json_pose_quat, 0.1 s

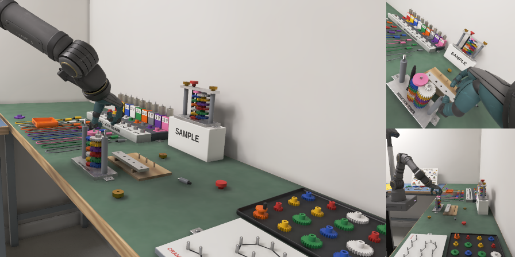R 478 -182 136, -1 27 -96, 98 17 4, 16, tips 15 19 90, 14 58 92, 6 37 57. Base. Camera 124 -975 333, 61 76 -22, 78 -62 7
{"arm": {"position": [0.478, -0.182, 0.136], "rotation": [0.091, -0.634, -0.761, -0.102], "gripper": 0.016, "thumb": [0.015, 0.019, 0.090], "index": [0.014, 0.058, 0.092], "middle": [0.006, 0.037, 0.057]}, "base": [0.000, 0.000, 0.000]}

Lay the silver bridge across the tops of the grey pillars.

{"arm": {"position": [0.505, -0.182, 0.144], "rotation": [0.100, -0.648, -0.748, -0.097], "gripper": 0.026, "thumb": [0.013, 0.013, 0.091], "index": [0.014, 0.066, 0.092], "middle": [0.006, 0.037, 0.061]}}
